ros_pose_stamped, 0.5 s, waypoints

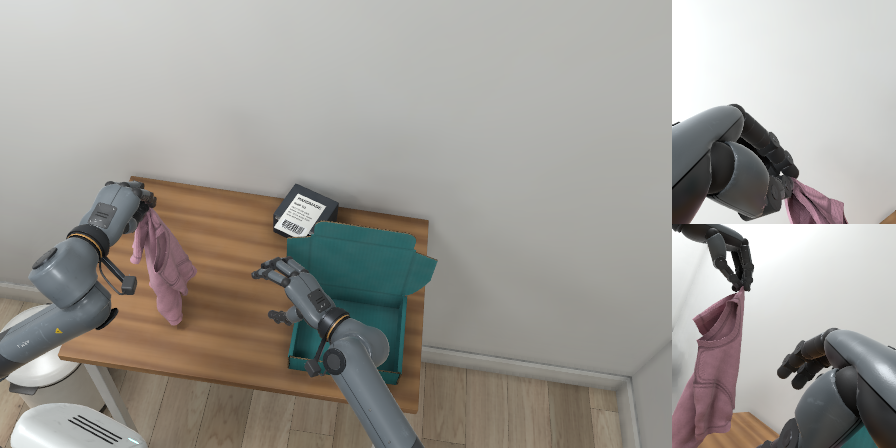R 549 -49 225, 20 75 -64, 55 45 70, 68, tips 17 5 123, 27 89 125, 6 89 125, -16 89 121. L 566 180 380, 64 -3 -77, -77 3 -64, 0, tips 15 -47 120, 24 -57 125, 6 -52 124, -13 -48 121. Base. Camera -51 -246 1323, 58 8 -81, 25 -97 8
right_pose: {position: {x: 0.5489, y: -0.0487, z: 0.2250}, orientation: {x: -0.305, y: -0.852, z: -0.425, w: 0.035}}
right_gripper: {position: 0.0675}
right_thumb: {thumb_x: 0.0167, thumb_y: 0.0045, thumb_z: 0.1235}
right_index: {index_x: 0.0274, index_y: 0.0885, index_z: 0.1248}
right_middle: {middle_x: 0.0056, middle_y: 0.0885, middle_z: 0.1247}
right_ring: {ring_x: -0.0164, ring_y: 0.0892, ring_z: 0.1213}
left_pose: {position: {x: 0.5657, y: 0.1803, z: 0.3795}, orientation: {x: -0.650, y: 0.679, z: -0.247, w: 0.233}}
left_gripper: {position: 0.0000}
left_thumb: {thumb_x: 0.0151, thumb_y: -0.0471, thumb_z: 0.1199}
left_index: {index_x: 0.0244, index_y: -0.0569, index_z: 0.1253}
left_middle: {middle_x: 0.0056, middle_y: -0.0518, middle_z: 0.1235}
left_ring: {ring_x: -0.0127, ring_y: -0.0482, ring_z: 0.1212}
base: {forward: 0.0000, left: 0.0000, turn_left: 0.000}

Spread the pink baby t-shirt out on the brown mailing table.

right_pose: {position: {x: 0.5390, y: -0.0274, z: 0.2262}, orientation: {x: -0.401, y: -0.793, z: -0.452, w: 0.074}}
right_gripper: {position: 0.0674}
right_thumb: {thumb_x: 0.0168, thumb_y: 0.0043, thumb_z: 0.1235}
right_index: {index_x: 0.0271, index_y: 0.0891, index_z: 0.1248}
right_ring: {ring_x: -0.0161, ring_y: 0.0894, ring_z: 0.1213}
left_pose: {position: {x: 0.5656, y: 0.1803, z: 0.3798}, orientation: {x: -0.650, y: 0.679, z: -0.247, w: 0.233}}
left_thumb: {thumb_x: 0.0200, thumb_y: -0.0647, thumb_z: 0.1111}
left_index: {index_x: 0.0225, index_y: -0.0380, index_z: 0.1172}
left_middle: {middle_x: 0.0056, middle_y: -0.0467, middle_z: 0.1211}
